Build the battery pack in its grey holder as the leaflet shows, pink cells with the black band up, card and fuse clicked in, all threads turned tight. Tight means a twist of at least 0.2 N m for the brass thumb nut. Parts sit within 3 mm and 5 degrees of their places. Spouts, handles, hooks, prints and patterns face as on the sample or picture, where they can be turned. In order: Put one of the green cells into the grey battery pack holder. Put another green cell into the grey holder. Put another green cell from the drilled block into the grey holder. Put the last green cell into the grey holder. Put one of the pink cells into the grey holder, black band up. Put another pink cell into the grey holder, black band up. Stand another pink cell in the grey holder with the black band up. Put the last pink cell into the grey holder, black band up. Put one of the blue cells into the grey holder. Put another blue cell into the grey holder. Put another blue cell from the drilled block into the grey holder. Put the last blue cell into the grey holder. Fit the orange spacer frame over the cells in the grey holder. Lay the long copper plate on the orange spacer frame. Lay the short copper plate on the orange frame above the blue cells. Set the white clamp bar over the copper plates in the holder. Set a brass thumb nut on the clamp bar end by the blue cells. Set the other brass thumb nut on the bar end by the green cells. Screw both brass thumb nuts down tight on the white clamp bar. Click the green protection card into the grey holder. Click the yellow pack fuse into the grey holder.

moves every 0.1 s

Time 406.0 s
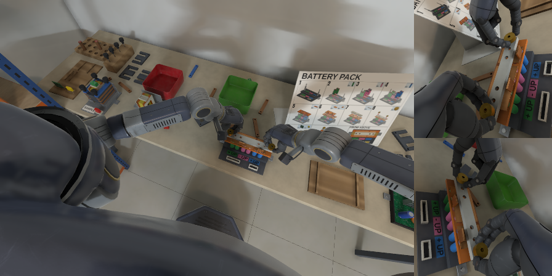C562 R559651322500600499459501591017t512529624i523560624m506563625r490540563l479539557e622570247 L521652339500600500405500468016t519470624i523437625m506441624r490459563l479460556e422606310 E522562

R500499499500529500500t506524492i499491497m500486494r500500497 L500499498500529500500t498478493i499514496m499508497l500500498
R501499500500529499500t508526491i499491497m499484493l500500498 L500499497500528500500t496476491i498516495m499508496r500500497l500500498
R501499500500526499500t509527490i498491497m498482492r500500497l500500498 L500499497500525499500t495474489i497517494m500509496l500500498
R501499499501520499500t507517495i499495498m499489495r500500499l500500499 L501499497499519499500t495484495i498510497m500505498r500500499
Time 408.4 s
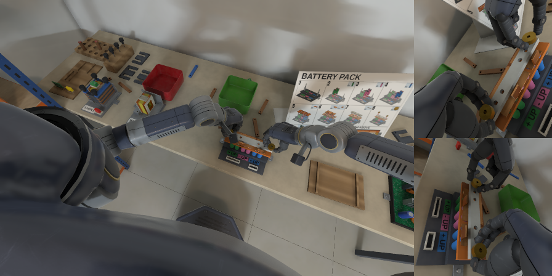C562 R559651323500600499435500576020t515527625i523561626m506562625r490540566l478539560e621563252 L522652339501600499419500442021t515475624i524439626m506439625r490460566l479461559e424611305 E522562

R499500497500516500500t502528490i498487495m499490494r500500497e501512492 L499500498500517500500t501489498i499504499m500506498r500500499l500500499
R499500498500523500500t502522493i499489496m499491496l501501497 L499500499500523500500t502479494i498509496m499512496r500500497l500500498
R499500499500527500500t503521493i499488496m500490495r500500497l501501497 L499500498500526500500t503471490i497514494m499516494l501500497
R499499500500529499500r500500497 L499500498500528500500i497515494r500500497
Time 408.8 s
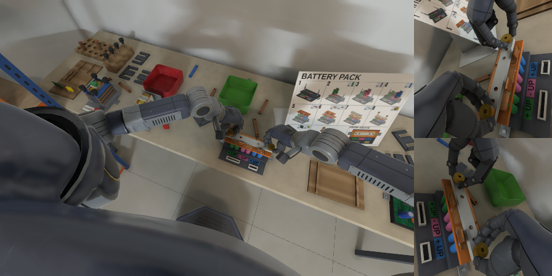C562 R558652322499600499465501594016t511530624i524559625m506563625r490540563l479540556e621574245 L521652339500600500404500473016t518471624i524438625m506441625r490460563l479461557e421603312 E522562

R500499500500529499500t507523492i498489496m500487494l500500498 L499500498500530500500t500473490i497516494r500500497l501499497
R501499500501527499500t509526490i497489496m499485493r500500497l500500498 L499499498500527500500
R502498499501523499500t511528489m498483492l500500498 L500499497500523500500t495474490i497517494r500500497l500500498
R502498499500515499500r500501497l500501498 L500499497500515500500r500499497l500500498e505493509
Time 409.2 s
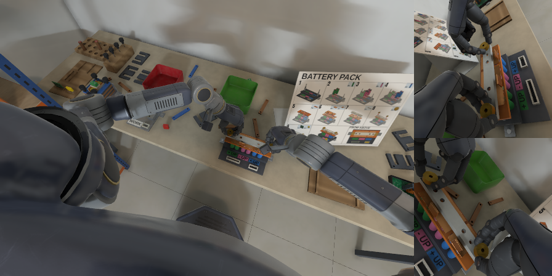C562 R558651322499600500501500600015t510531623i524557625m507564625r490540560l479540554e615591240 L522652339500600500400500509014t522469624i524438626m505443624r490460560l479461554e422596319 E522562

Rt512528490i497489496r500501497l500501498 L499499497t492475490l500499498
Rl500501498
Lt490475490i497518493r500499498l500499498
Rt510528489i497487495m500484493r500501499l500501499 L499499497500501500500
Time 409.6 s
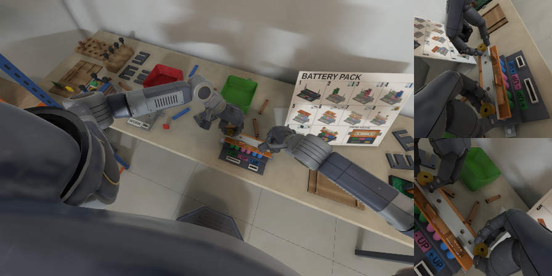C562 R558651322500600499503501600016t513530624i524559625m506563625r490541557l478541552e614593240 L521652339500600500401500511014t522469624i524438626m505443625r490459557l478459552e422595320 E522562

Lt489475490l500499498
L500499499500500500500t489475490r500499499
Rr500501499
hold
Lt488475490i498517494r499499499
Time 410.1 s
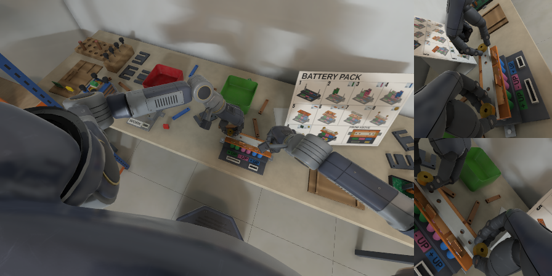C562 R559651322500600499503501600016t514530624i524559625m507563625r490542556l478542551e614593241 L522652339500600500401500511014t519470624i525438626m505443625r490458556l478458551e423595320 E522562

Rt508524491i498488495m499485493 Lt490478492i498515495m500510495
Rt503510497i499495498m499494497 Lt495491497i499506498m500504498r500499500
Rt500499500i500501500m500501500 Lt501500500i499499500m500499500r501501500
Rt500498500i499502500m500502500 Lt501502500i499498500m500498500
Rt500497500i499503500m500503500 Lt500503500i499497500m500497500
Rt500497500i499504500m500504500 Lt500503500i499497500m500496500
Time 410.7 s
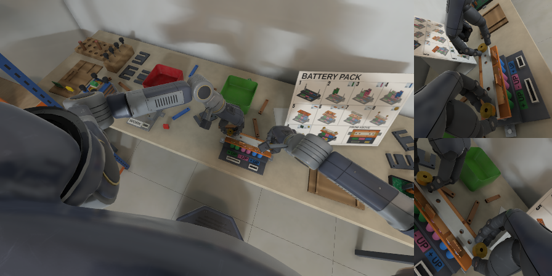C562 R559651322500600499503501600022t514527624i524562625m506566625r490542556l478542551e614593241 L522652339500600500401500511021t520473624i524434626m505441625r491458556l478458551e423595320 E522562

Rt501495500i500508500m500505500r500499504l501498502 Lt497506500i500495499m501489500r500501504l501502502
Rt501497500i500509500m500502500l500499503 Lt496503500m501488500l501502505
Ri500506500r500497504l501498505 Lt496501500i500498500m501492500r499501507l500501504
Ri500501500r500499505l500500504 Lt497499500m501498500l500501503
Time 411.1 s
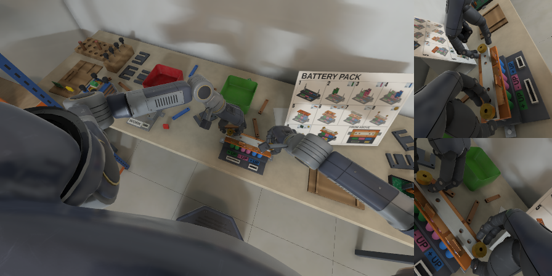C562 R559651322500600499503501600031t514524624i523571625m506569625r490540560l478540555e614593241 L522652339500600500401500511032t517476624i524430625m506429625r490460561l478460555e422595321 E522562

R499500499500499500500r500500504l500499502 L499500499500499500500r500501503l500500503
R499500499500490500500r500500504l500500502 L499500498500491500500r500500502l500500503
R499500499500478501500 L499500497500479500500r500500502l500499503
R499500498500471501500r500500502 L499500497500471500500r500500502l500500502
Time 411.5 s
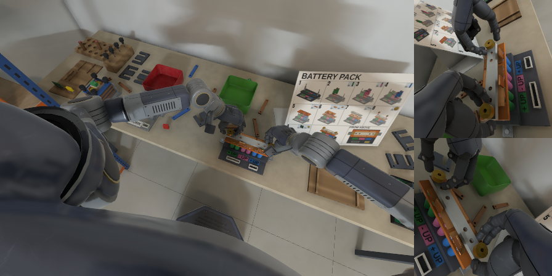C562 R559651322500600499487501599031t514524624i523570625m506569625r490540565l478540557e617587241 L521652339500600500400500496030t516476624i523431626m506430625r490460564l478460558e421596318 E522562

R500499498500468500500l500500502e515449518 L500500498500468500500r500500502
R500499499500468500500t501504500i500495500m500495500l501499502 L500500499500469500500t499496500i500506499m500504500l501501501
R500499500500473501500 L500499500500473500500i500506499
R500499501500478501500i500495500m500495500 L499499501500476500500t500496500i500505500m500504500
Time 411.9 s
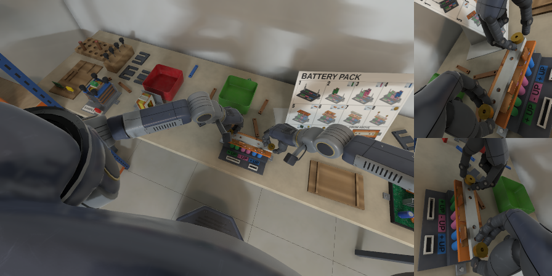C562 R559652322500600499441501581023t515527624i523565626m506565625r490540566l479539560e621565250 L521652338501600499414500449024t515473624i523436625m506434625r490460566l479461559e421605310 E522562

R500499500501484501500t500503500i500495500m500499500e498486510 L499499500501483500500t500501500i500504500m500504500
Rt500503500i500495500m500501500 L499499499501492500500m500504500
R499499498500498500500t500499500i500494500 L500499499i501500500m500504500
Rt500504499i500497499m500497499 Li500499500m500504500
